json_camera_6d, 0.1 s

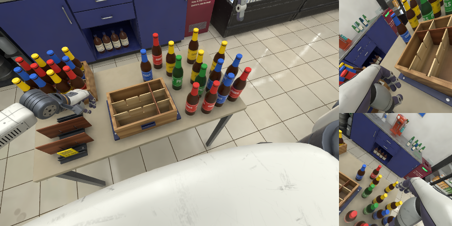R 157 -291 420, 0 49 87, -35 -82 46, 96, tips 15 -12 123, 21 106 124, 4 106 125, -13 107 122, -28 104 102. L -346 -20 689, 1 48 88, -23 86 -46, 13, tips 15 -33 124, 23 -61 125, 6 -61 125, -10 -40 66, -22 -39 59. Base. Head -20 61. Camera 745, 0 -49 -87
{"right": {"position": [0.157, -0.291, 0.420], "rotation": [-0.938, 0.302, -0.172, -0.347, -0.816, 0.461], "gripper": 0.096, "thumb": [0.015, -0.012, 0.123], "index": [0.021, 0.106, 0.124], "middle": [0.004, 0.106, 0.125], "ring": [-0.013, 0.107, 0.122], "little": [-0.028, 0.104, 0.102]}, "left": {"position": [-0.346, -0.020, 0.689], "rotation": [0.974, 0.194, -0.119, -0.227, 0.858, -0.461], "gripper": 0.013, "thumb": [0.015, -0.033, 0.124], "index": [0.023, -0.061, 0.125], "middle": [0.006, -0.061, 0.125], "ring": [-0.010, -0.040, 0.066], "little": [-0.022, -0.039, 0.059]}, "base": [0.000, 0.000, 0.000], "head": [-0.355, 1.056]}

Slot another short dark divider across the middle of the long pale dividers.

{"right": {"position": [0.157, -0.291, 0.420], "rotation": [-0.938, 0.302, -0.171, -0.347, -0.816, 0.461], "gripper": 0.096, "thumb": [0.015, -0.012, 0.123], "index": [0.021, 0.106, 0.124], "middle": [0.004, 0.106, 0.125], "ring": [-0.013, 0.107, 0.122], "little": [-0.028, 0.104, 0.102]}, "left": {"position": [-0.388, -0.008, 0.682], "rotation": [0.998, 0.058, -0.034, -0.067, 0.874, -0.481], "gripper": 0.013, "thumb": [0.015, -0.033, 0.124], "index": [0.023, -0.060, 0.125], "middle": [0.006, -0.060, 0.125], "ring": [-0.010, -0.040, 0.066], "little": [-0.021, -0.039, 0.059]}, "base": [0.000, 0.000, 0.000], "head": [-0.355, 1.056]}
